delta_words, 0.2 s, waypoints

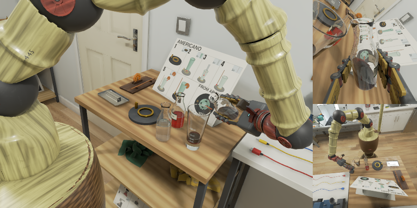R 261 388 666, -33 31 89, 49 -75 44, 53. Base. Camera 535, 3 50 86, 100 -6 0

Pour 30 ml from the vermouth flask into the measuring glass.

R right 10 down 1 near 13 tipnear 3 cw 3 tipleft 8 close 9 B500500500
